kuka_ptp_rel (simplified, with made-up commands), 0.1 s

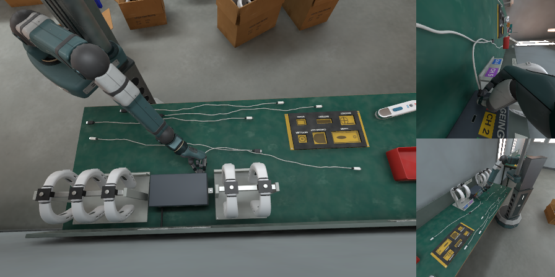R joints -92 74 82 -31 -56, 60 692 37, 49 48 -73, -69 73 2, 2, tips 16 36 124, 15 62 126, 6 45 62. Torso joints 716. Base. Camera 162 855 989, -25 -22 -94, -60 80 -3

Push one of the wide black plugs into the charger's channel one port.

PTP_REL {A1 0.09, A2 -0.03, A3 0.09, A4 -0.06, A5 -0.04}
GRIP(0.0)
SET_thumb({thumb_x -1.9, thumb_y -14.6, thumb_z 6.5})
SET_index({index_x -3.0, index_y 15.0, index_z 7.0})
SET_base({forward -0.1, left 0.0, turn_left 0.06})
